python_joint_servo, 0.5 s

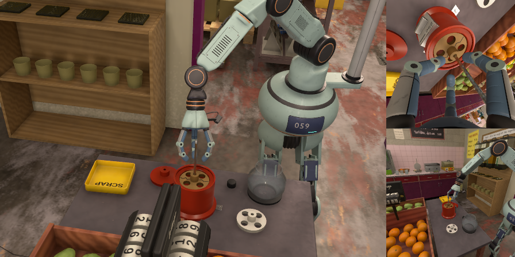R joints 55 41 91 48 39 -92, 416 -454 937, 45 1 -89, 89 2 45, 40, tips 0 -19 147, 28 16 147, -28 16 147. Torso joints 292. Camera 1507 -501 1786, -83 3 -56, 1 100 3
arm.servo_j([0.964, 0.708, 1.586, 0.830, 0.676, -1.609])
arm.gripper.move(0.040)
arm.move_thumb(0.000, -0.019, 0.147)
arm.move_index(0.028, 0.016, 0.147)
arm.move_middle(-0.028, 0.016, 0.147)
torso.move(0.292)

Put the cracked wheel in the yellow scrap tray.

arm.servo_j([0.924, 0.805, 1.526, 0.869, 0.629, -1.624])
arm.move_thumb(0.000, -0.020, 0.147)
